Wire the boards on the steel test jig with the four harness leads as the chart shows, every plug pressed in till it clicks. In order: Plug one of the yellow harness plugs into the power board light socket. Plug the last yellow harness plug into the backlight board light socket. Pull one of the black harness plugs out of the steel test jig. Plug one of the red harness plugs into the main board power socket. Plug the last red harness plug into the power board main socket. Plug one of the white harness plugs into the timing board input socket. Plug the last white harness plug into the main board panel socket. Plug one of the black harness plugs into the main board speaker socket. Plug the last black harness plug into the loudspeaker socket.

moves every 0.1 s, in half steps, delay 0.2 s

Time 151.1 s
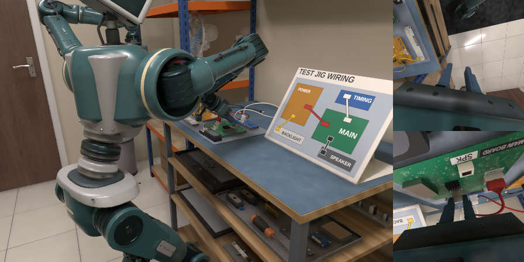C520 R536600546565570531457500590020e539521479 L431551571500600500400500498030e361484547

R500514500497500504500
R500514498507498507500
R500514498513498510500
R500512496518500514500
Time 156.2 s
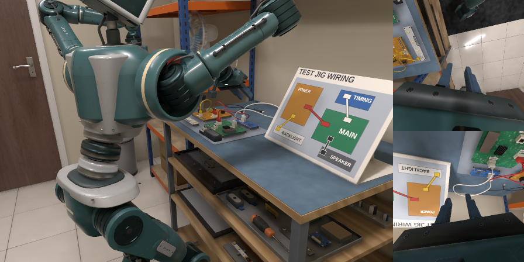C520 R546565515561569538432522570033e550497442 L431551571500600500400500498030e361484547

R520450379469506530500
R509454376468510538500
R499464377471512546500
R494472380474512551500
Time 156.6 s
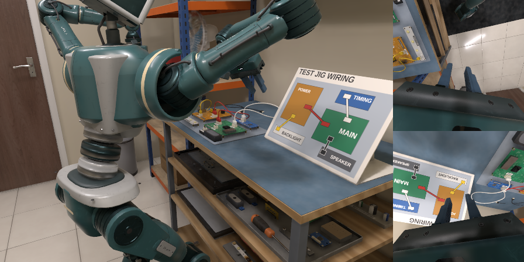C520 R551555490548585521428524565033e550498411 L431551571500600500400500498030e361484547

R489486393480512551500
R487496409483510546500
R490500435488508536500
R493502459493506523500
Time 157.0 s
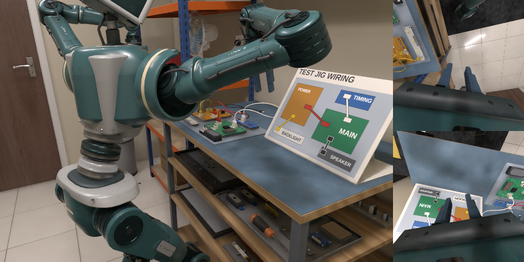C520 R549551465515599504427508568033e548510391 L431551571500600500400500498030e361484547

R496502480495504513500
hold
hold
hold
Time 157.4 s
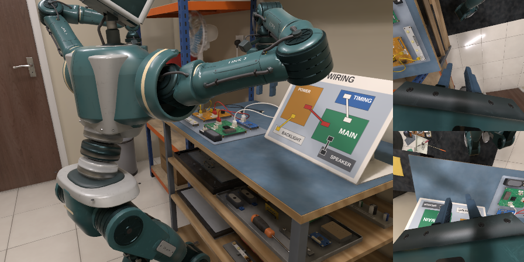C520 R548551458500600500428500570033e547517385 L431551571500600500400500498030e361484547

B500501496
B499503490
B498505482
B498507474
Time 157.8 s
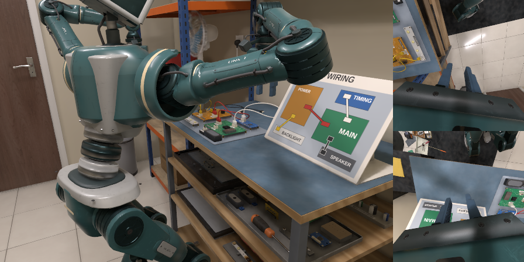C520 R548551457500600500429500570033e547517385 L432551571499600500400499499030e362484548

B497508467
B497510461
B496512454
R500500500 B496514448
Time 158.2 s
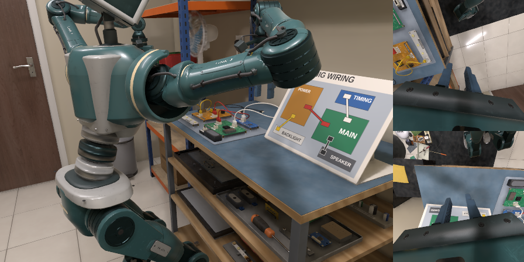C520 R544551449500600500435500576033e539517379 L438551572499600500400499508030e366484554

B496515442
B495517437
B495518432
B495519428
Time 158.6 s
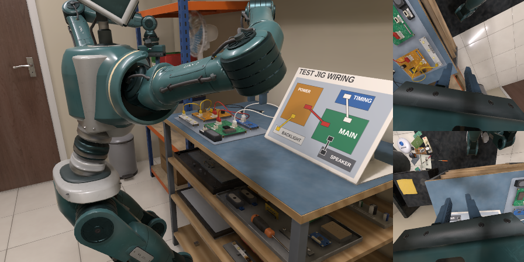C520 R536551434500600500448500586033e520517366 L452551573499600500403499524030e376484566

B495519424
B494520421
B494521419
B494522418
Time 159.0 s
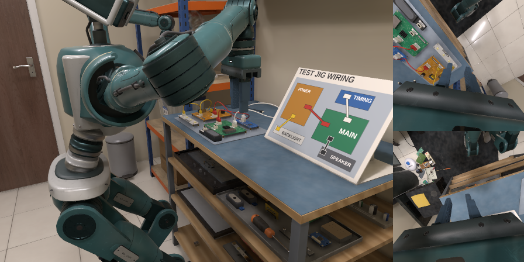C520 R521551417500600500469500595033e491517354 L469551571499600500411499545030e394484581

B494522417
B494522417
B494522417
B495522418
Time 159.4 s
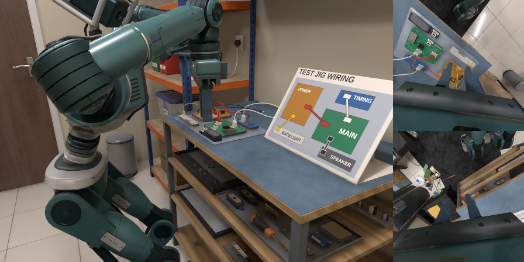C520 R499551402500600500493500600033e455517349 L488551564499600500425499566030e417484592

B495521420
B495520422
B494519425
B494518430
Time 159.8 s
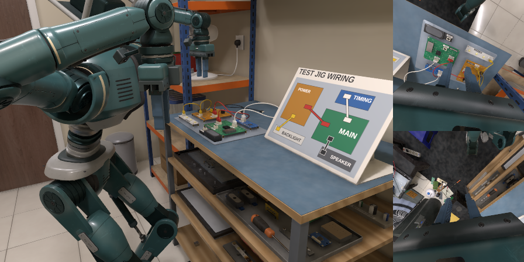C520 R476551393500600500518500598033e420517352 L505551553499600500443499582030e443484597

B495517434
B496516438
B496515444
B496514450
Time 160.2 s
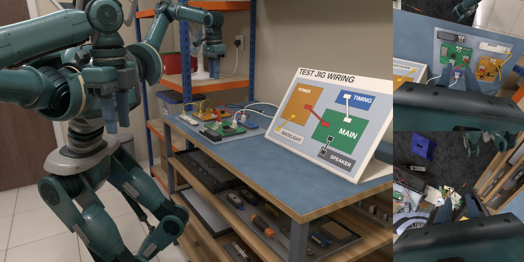C520 R454551390500600500538500592033e390517362 L516551540499600500461499592030e466484597

B496512456
B497509462
B498507469
B498506477
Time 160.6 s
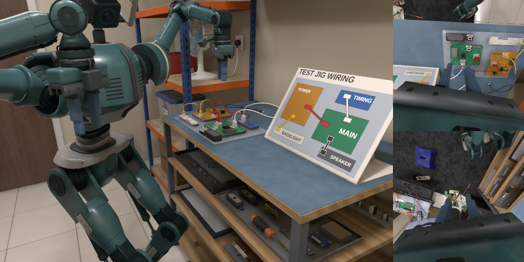C520 R439551391500600500551500586033e370517374 L522551530499600500475499597030e482484593

B498504484
B499502492
hold
hold
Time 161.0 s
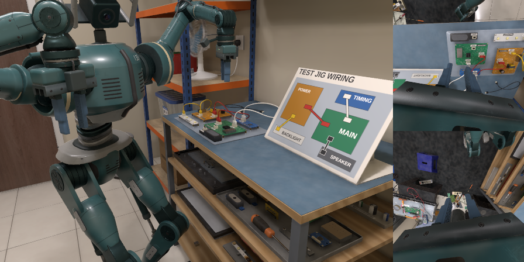C520 R432551392500600500557500582033e361517380 L524551526500600500482499598030e489484590

hold
hold
hold
L509496505498496504500
L517490510497492510500
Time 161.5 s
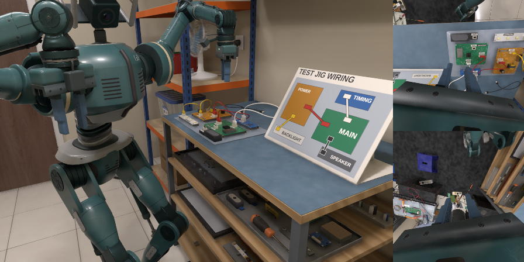C520 R432551392500600500557500582033e361517380 L524551526500600500482499598030e490484590

L532484516496486517500
L547478525495482523500
L560474531491476529500
L571474534489472529500
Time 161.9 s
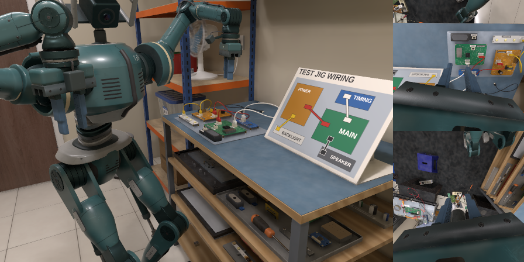C520 R432551392500600500557500582033e361517380 L528549527493600498476500597030e491486591

L577478535489468527500
L579482537489468524500
L581490539488468520500
L586500542490466513500
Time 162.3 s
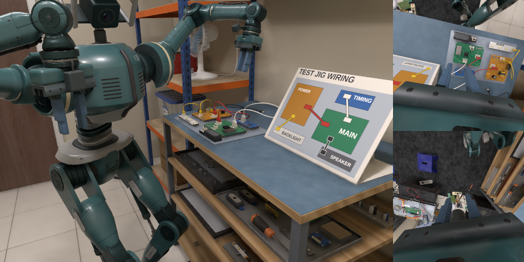C520 R432551392500600500557500582033e361517380 L543543535473595487457500590030e499490588

L590516548487462508500
L593530553486460502500
L590546562485460496500e533560510
L583560569483458492500e525572527
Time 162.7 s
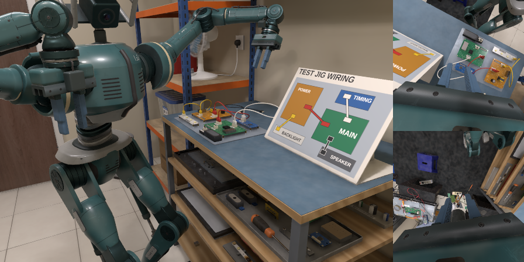C520 R432551392500600500557500582033e361517380 L561543544467589470435502576030e508496584

L572574576483458490500e511578539
L560580581483458490500e499578542
L544584585483456490500e490576550
L531584589483456492500
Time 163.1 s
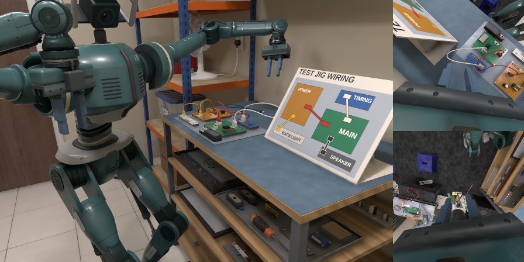C520 R432551392500600500557500582033e361517380 L579555558482585450415513552030e514510588

L517582595483454496500
L506580598484452500500
L492576602485450506500
L484570601485448510500
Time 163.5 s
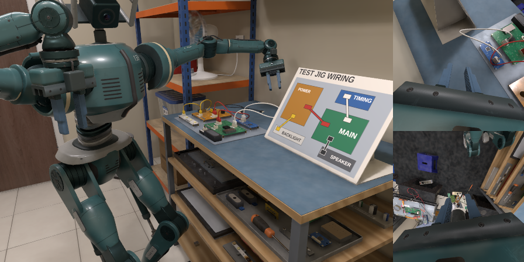C520 R432551392500600500557500582033e361517380 L586573578505578437404521519030e510526599

L475562598486448514500
L470554598488448518500
L470542586490454517500
L474530570494462515500
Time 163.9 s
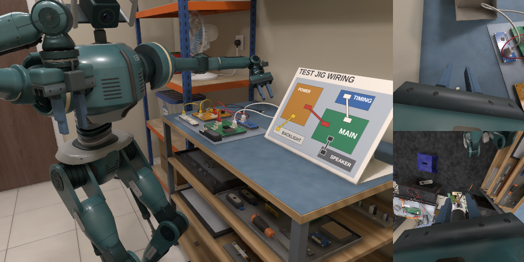C520 R432551392500600500557500582033e361517380 L583588599525571434403514479030e500546606

L480518549497474510500
L487510530497484508500
L495504513498492504500
hold
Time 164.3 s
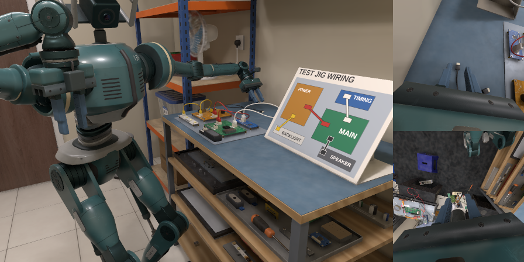C520 R432551392500600500557500582033e361517380 L577596615535570438412502452030e494553609

hold
hold
L500500500
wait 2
L502506496
L505514489
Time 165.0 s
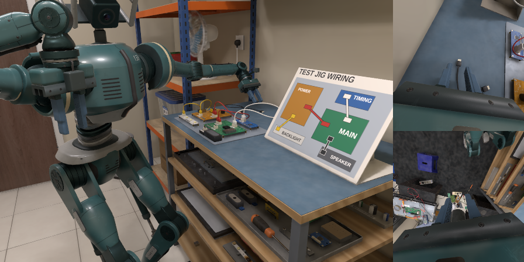C520 R432551392500600500557500582033e361517380 L577596617536571439414500449030e494553609

L508524483
L510530479
L508530481500498500500
L508528485
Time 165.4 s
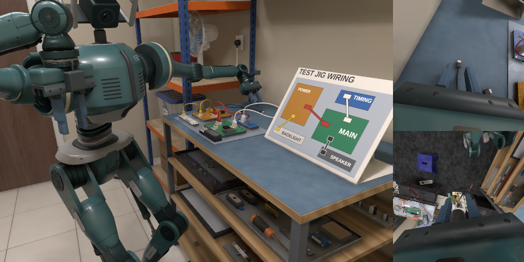C520 R432551392500600500557500582033e361517380 L578600614536571439414500449030e494554609

L505522491
L503516496
L500510498
L500506500
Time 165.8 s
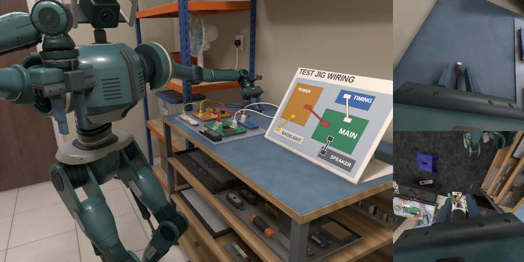C520 R432551392500600500557500582033e361517380 L579605611537571440414500448030e494557608

hold
hold
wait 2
L498500502
L498504502
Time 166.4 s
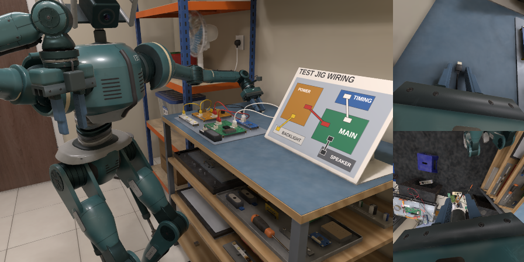C520 R432551392500600500557500582033e361517380 L580606611537571439414500448029e494558607

L500508500
L500510500
hold
L500510500502500502470
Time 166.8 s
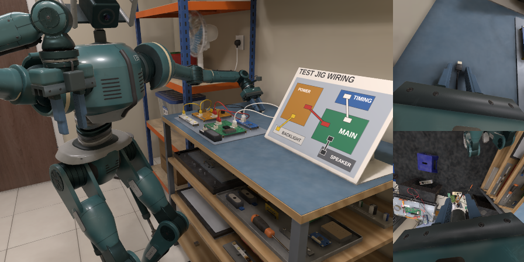C520 R432551392500600500557500582033e361517380 L579606611537570439414500448030e495558607

hold
hold
L500510500500500500500
hold
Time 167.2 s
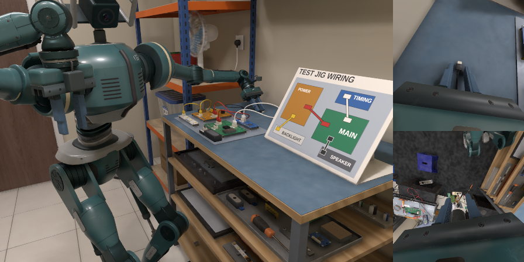C520 R432551392500600500557500582033e361517380 L579606611536571439414500448021e495558607

hold
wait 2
L502500500
L504490498502502500500
L511466491507510495500
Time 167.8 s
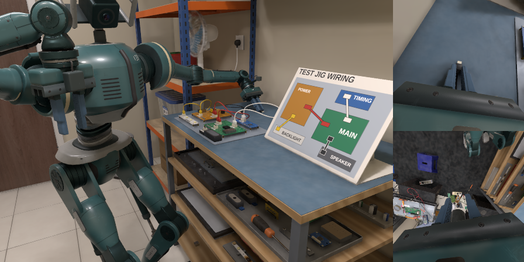C520 R432551392500600500557500582033e361517380 L579606611537570439414500448012e495558607

L516442482513518490500
L527426471520530485500
L534420464526540481500
L535420457529546476500
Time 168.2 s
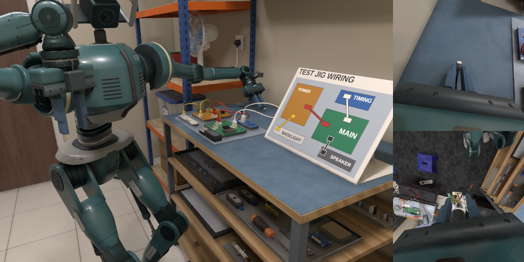C520 R432551392500600500557500582033e361517380 L581600609535573441411506455012e495555608

L531426454533548474500
L524434451535550472500
L516442450535550470500
L508452451534550468500
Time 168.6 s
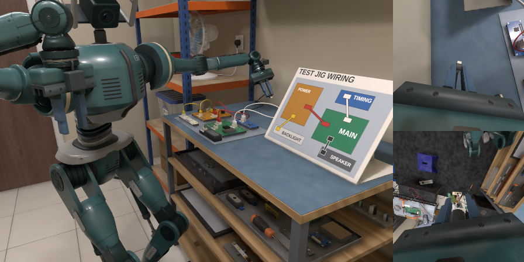C520 R432551392500600500557500582033e361517380 L588583600530580447405528489012e501545607

L500462454534548468500e489512505
L492470453534548466500e483518510
L486476451536548465500e483528508
L480484454536546467500e479536507
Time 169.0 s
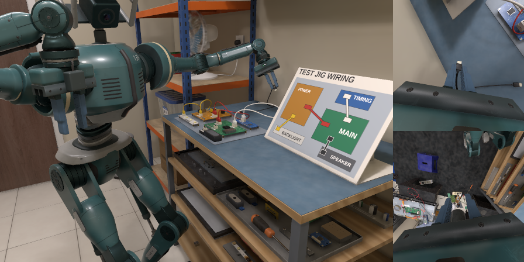C520 R432551392500600500557500582033e361517380 L590572590532585459418547533012e500544607

L476488453536544467500e477534507
L470496451538544467500
L466500452538546465500
L466502452538546465500
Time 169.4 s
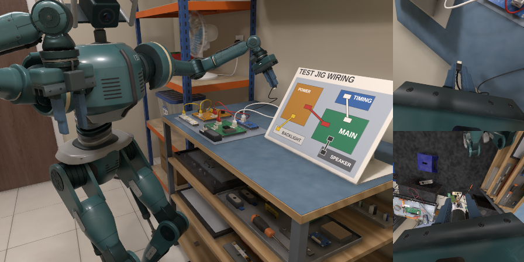C520 R432551392500600500557500582033e361517380 L586568580542586470450549571012e495551609

L466504452538544465500
L468504449538544465500
L470500449538542465500
L476498454533538470500e475512507
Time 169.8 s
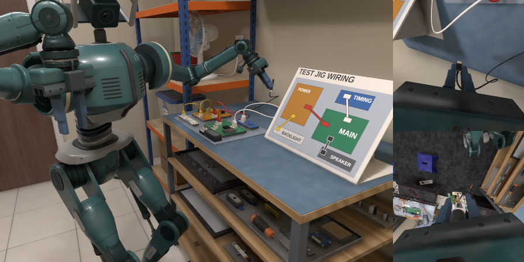C520 R432551392500600500557500582033e361517380 L579568569556580479489532594012e488560610

L485496461525534475500
L493496473518526482500
L496496482510516487500
L499498490505508493500
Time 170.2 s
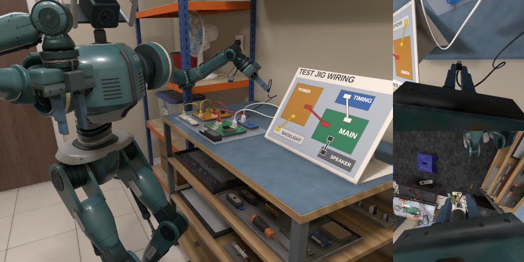C520 R432551392500600500557500582033e361517380 L574568559568570480522507597012e483564611

hold
hold
hold
hold
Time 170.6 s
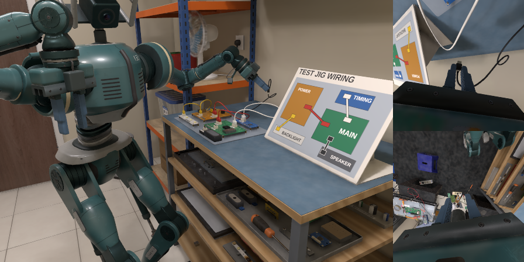C520 R432551392500600500557500582033e361517380 L573567557571567478530500595012e482564611

hold
hold
hold
hold
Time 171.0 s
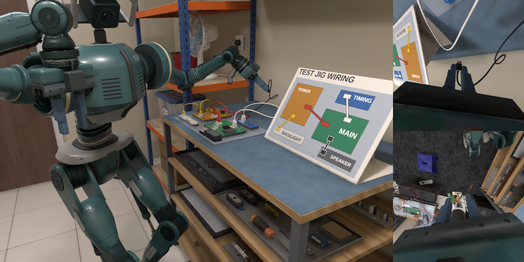C520 R432551392500600500557500582033e361517380 L573567557571567478530500595012e482564611

hold
hold
hold
hold
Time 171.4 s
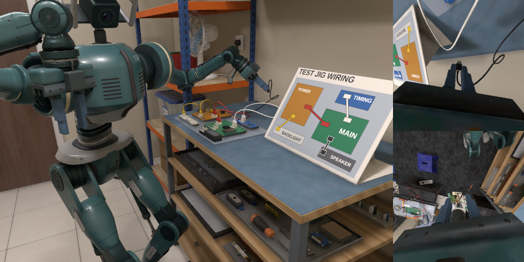C520 R432551392500600500557500582033e361517380 L573567557571567478530500596012e482564611

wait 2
B500498503
B500494510
B501489520
B502483529
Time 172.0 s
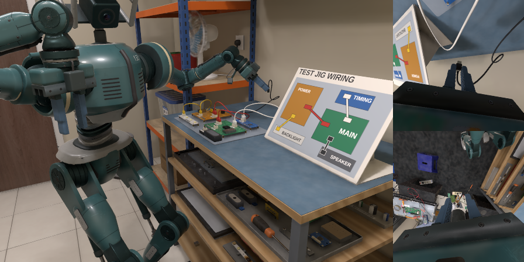C520 R432551392500600500557500582033e361517380 L573567557571567478529500596012e481564611

B502478537
B502474544
B503470551
B503467555
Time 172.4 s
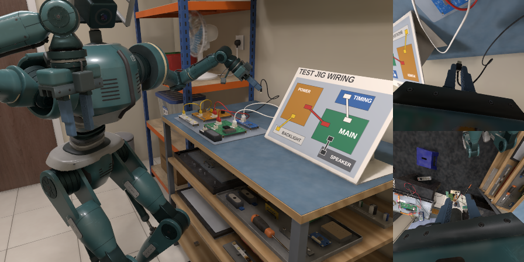C520 R438551388500600500550500587033e368517370 L565567564572567484522500598012e469564610

B504466559
B504465561
B504464562
B504464561
